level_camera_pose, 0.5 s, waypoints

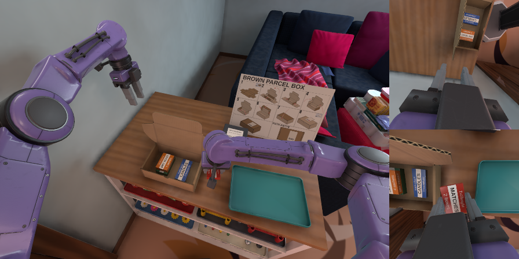R 73 606 336, 2 98 19, 100 -1 -4, 51. L -217 411 524, 14 99 -9, -32 -4 -95, 38. Base. Head -2 48. Camera 1529, 0 75 67, 100 0 0
R518652334502598519600499496051 L446603381514599491468496405038 B500500500 E500500

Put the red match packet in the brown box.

R489660347507598519595500468037 E499500
